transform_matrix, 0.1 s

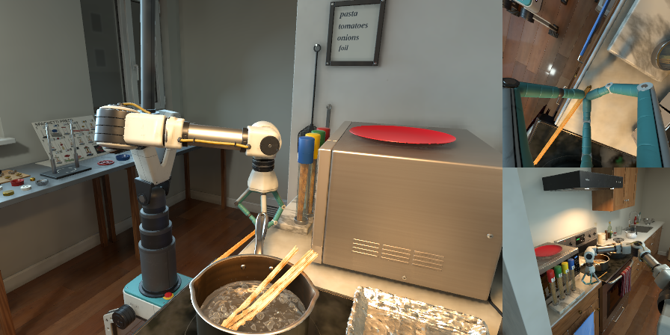R 623 -236 930, 0 0 -100, 100 -4 0, 3, tips 0 -9 163, 2 5 167, -7 5 167. Base. Camera 949 -994 1384, -41 86 -29, 90 44 2
matrix: 0.040 0.999 0.001 0.623 0.999 -0.040 0.004 -0.236 0.004 0.001 -1.000 0.930; gripper: 0.003; thumb: 0.000 -0.009 0.163; index: 0.002 0.005 0.167; middle: -0.007 0.005 0.167
base: 0.000 0.000 0.000

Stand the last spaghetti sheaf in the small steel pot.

matrix: 0.041 0.999 0.001 0.611 0.999 -0.041 0.004 -0.217 0.004 0.001 -1.000 0.956; gripper: 0.000; thumb: 0.000 0.000 0.159; index: -0.010 -0.006 0.157; middle: 0.006 -0.003 0.157
